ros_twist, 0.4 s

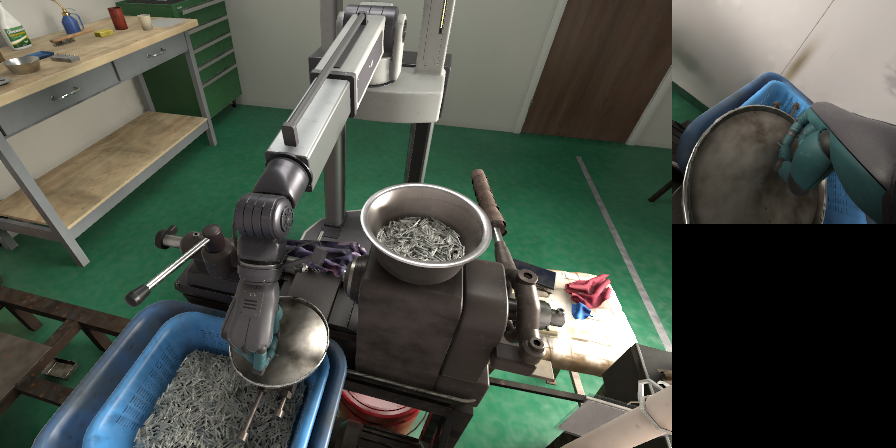R 863 9 106, 0 4 -100, 100 5 1, 0, tips 18 41 101, 20 53 101, 7 32 70, -8 28 64, -17 31 57. Camera 1112 196 641, -73 -21 -66, -26 96 -1

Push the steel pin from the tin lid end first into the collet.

twist: {linear: {x: 0.002, y: 0.000, z: 0.037}, angular: {x: 0.00, y: 0.00, z: 0.00}}
gripper: {position: 0.000}
thumb: {thumb_x: 0.000, thumb_y: 0.000, thumb_z: 0.000}
index: {index_x: 0.000, index_y: 0.000, index_z: 0.000}
middle: {middle_x: 0.000, middle_y: 0.000, middle_z: 0.000}
ring: {ring_x: 0.000, ring_y: 0.000, ring_z: 0.000}
little: {little_x: 0.000, little_y: 0.000, little_z: 0.000}
